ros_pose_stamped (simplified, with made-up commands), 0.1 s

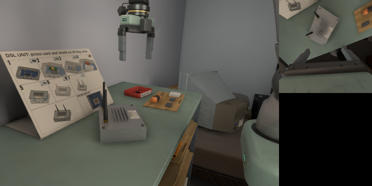R 499 86 268, 0 0 -100, -33 -94 0, 110. Base. Camera 228 651 322, 39 -88 -28, -91 -42 4
pose: {position: {x: 0.4986, y: 0.0863, z: 0.2678}, orientation: {x: -0.986, y: 0.167, z: 0.000, w: 0.002}}
gripper: {position: 0.1097}
base: {forward: 0.0000, left: 0.0000, turn_left: 0.000}

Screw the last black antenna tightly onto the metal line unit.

finished: true
